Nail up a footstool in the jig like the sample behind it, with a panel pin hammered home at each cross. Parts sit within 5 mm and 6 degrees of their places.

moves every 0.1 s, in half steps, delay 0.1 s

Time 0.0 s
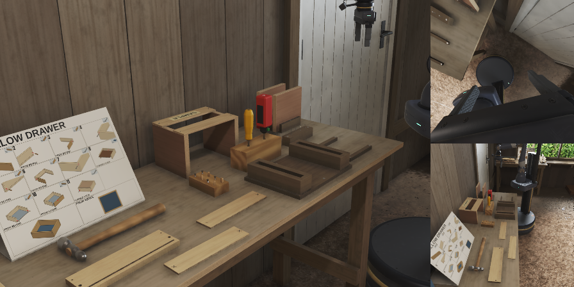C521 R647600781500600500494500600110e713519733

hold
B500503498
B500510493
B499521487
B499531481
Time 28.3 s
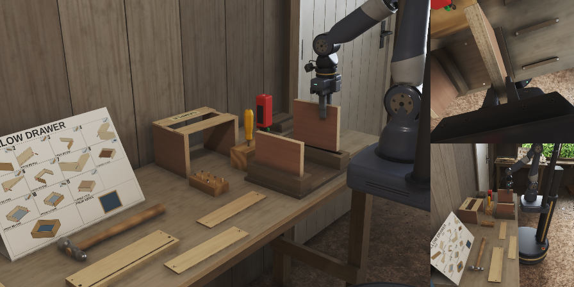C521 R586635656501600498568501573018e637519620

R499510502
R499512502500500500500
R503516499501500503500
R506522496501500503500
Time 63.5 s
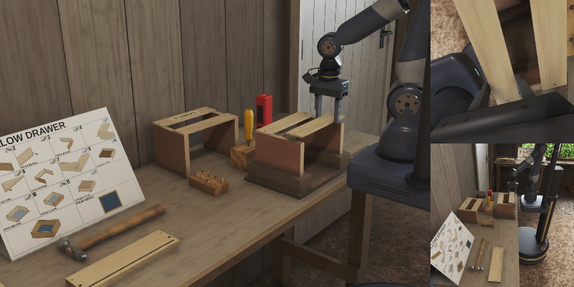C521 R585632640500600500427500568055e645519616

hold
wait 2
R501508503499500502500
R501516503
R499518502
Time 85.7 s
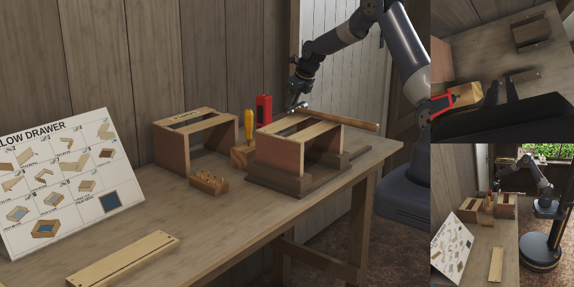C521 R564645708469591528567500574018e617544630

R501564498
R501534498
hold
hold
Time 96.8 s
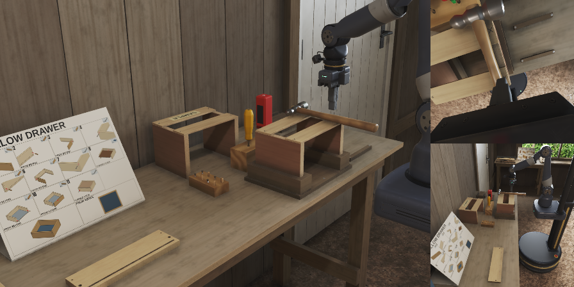C521 R590626649500600500568500573000e634522593

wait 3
R504506497
R508512493
R507512494
R503506499
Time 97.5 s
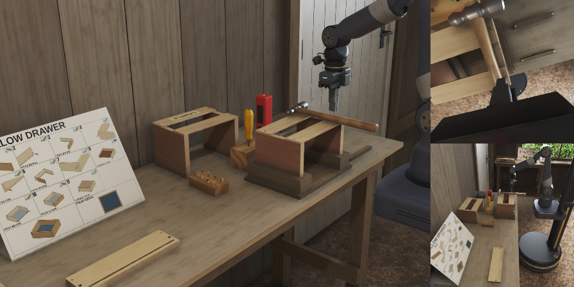C521 R591628648500600500568500573000e634522593

R500504500
hold
hold
hold
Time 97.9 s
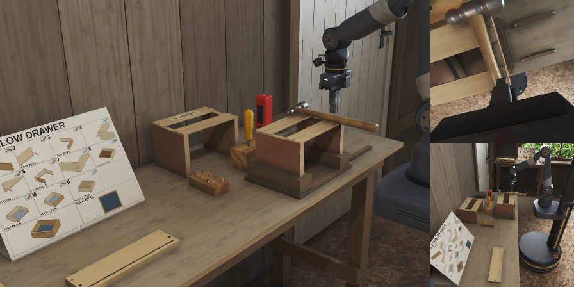C521 R591629648500600500568500573000e634522593

hold
R502502501
R502504501
hold
hold
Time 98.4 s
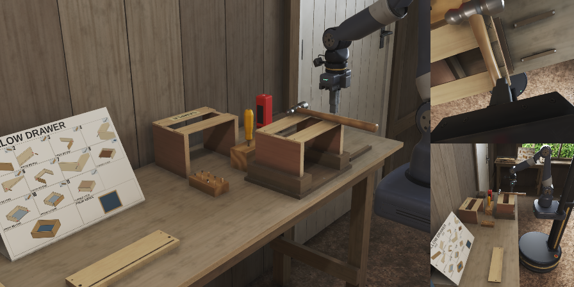C521 R591629648500600500568500573000e634522593

hold
R504504502
hold
R504504502
R504504502
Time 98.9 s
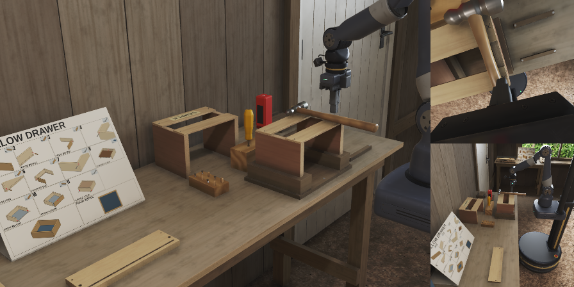C521 R591629648500600500568500573000e634522593

R504504502
hold
hold
R504504502
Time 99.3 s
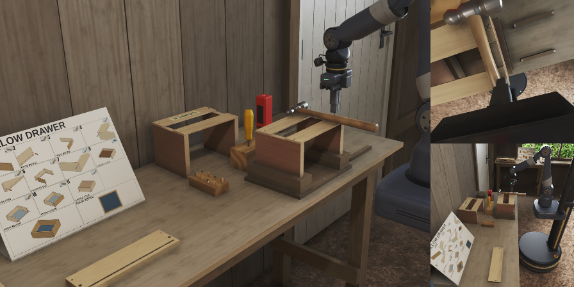C521 R592629649500600500568500573000e634522593

hold
hold
hold
R502506501
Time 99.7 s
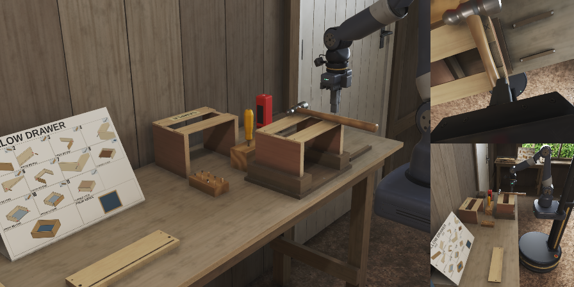C521 R592629649500600500568500573000e634522593

R502508501
R503510499
hold
hold
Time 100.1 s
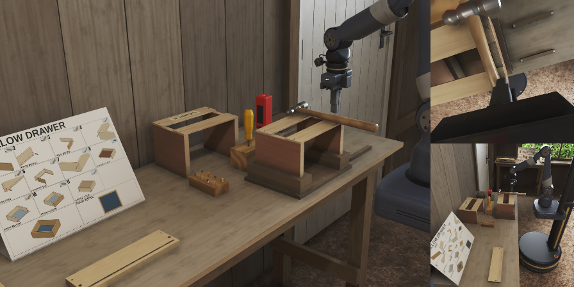C521 R592629649500600500568500573000e634522593

R500512500
hold
hold
hold
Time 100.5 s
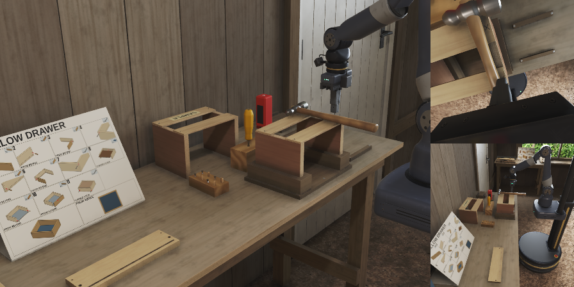C521 R592629649500600500568500573000e634522593

hold
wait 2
R502512496
hold
hold
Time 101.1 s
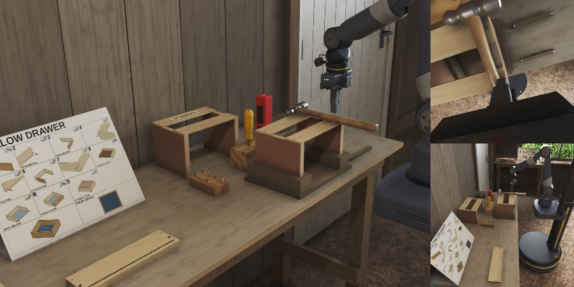C521 R592629649500600500568500573000e634522593

hold
R504540497
R505564494
R497502505502500501510
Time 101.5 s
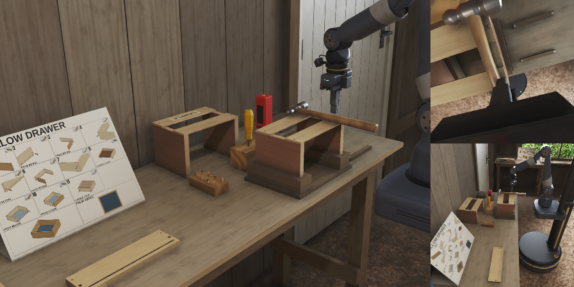C521 R592629649500600500568500573000e634522593

R499500502500500500505
hold
hold
hold
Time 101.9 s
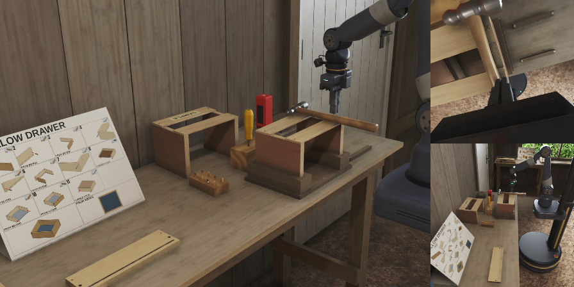C521 R592629649500600500568500573003e634522593

hold
R499496502
R499486502
R500478500
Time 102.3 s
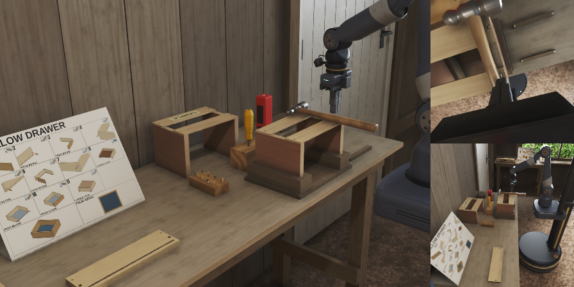C521 R591629649500600500568500573000e634522593

R498470504
R494468508
R495480506
hold
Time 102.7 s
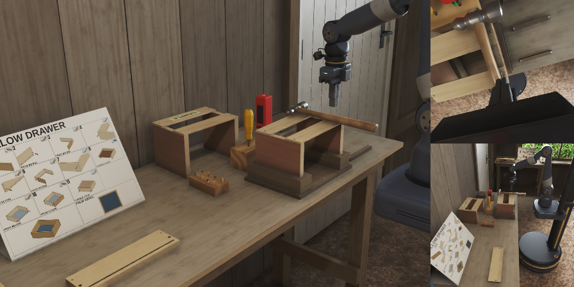C521 R591623650500600501568500573000e635521592

hold
hold
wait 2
R487500509503500499511
R474500518504502495524
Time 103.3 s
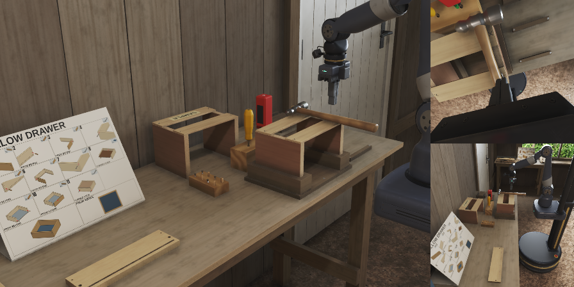C521 R590622651500600501568500573000e635521592

R464502525505502494500
R461504526507502494524
R461504526507502494500
R463502527507502494516
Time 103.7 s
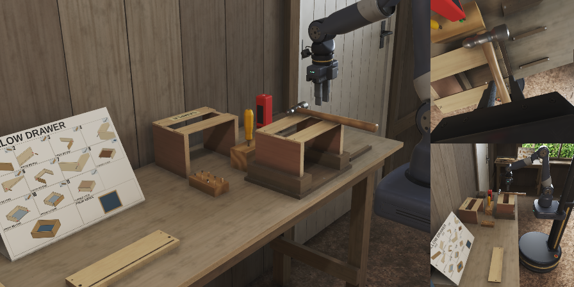C521 R582623656504600505569493572035e630523596

R466500524505500494500
R473500520504500495500
R483502512
hold
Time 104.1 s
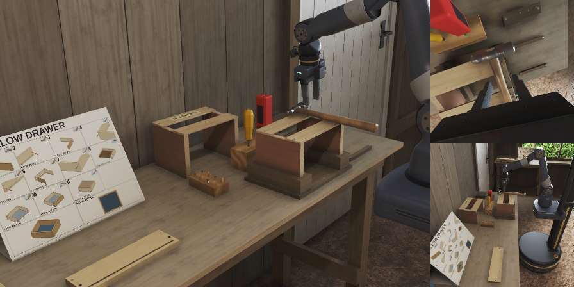C521 R575623661508599509569488571047e623526601

hold
R503498499
hold
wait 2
R499514497500500500496
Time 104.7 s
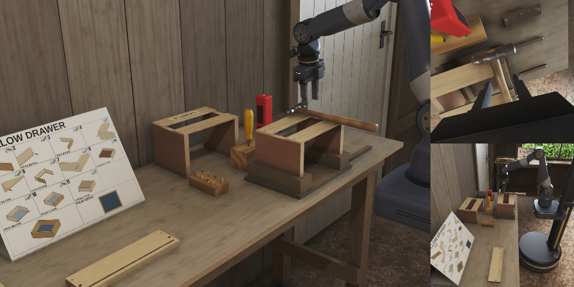C521 R575624661508599509569488571047e622526601

R497528496500500500492
R496532498
R500530500
R502528501
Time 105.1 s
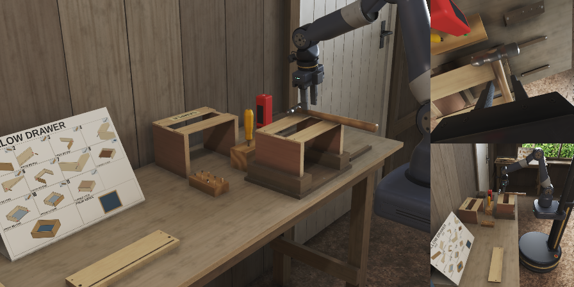C521 R574628660508599509569488571039e621528603

R503524499
R501514498
R501504498500500500497
hold
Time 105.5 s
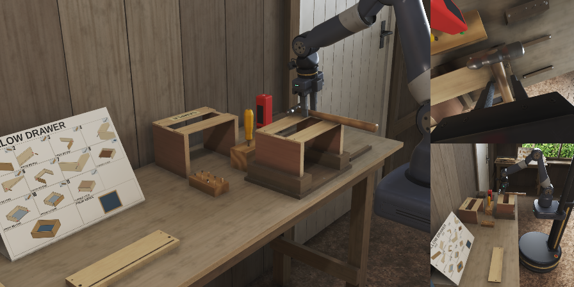C521 R574634660508599509569488571039e619529604

R502498501500500500465
hold
hold
hold
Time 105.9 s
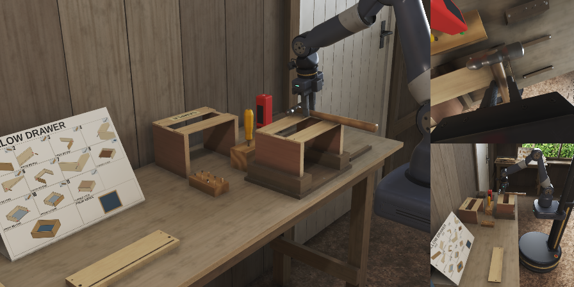C521 R574634660508599509569488571024e619529605

R501500498
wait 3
R499482497
R494464493
R484452482
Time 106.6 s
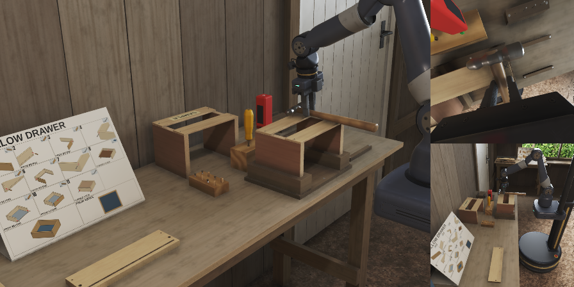C521 R574633660509599508569488571024e619529604

R472450467
R451470446
R434492429499498502500
R429504422498496504500
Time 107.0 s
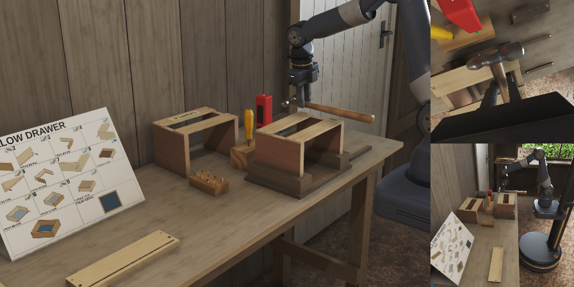C521 R565624651508599509569488571024e618527598

R429506422
R430506423498498504500
R433504426
R444502440499498502500
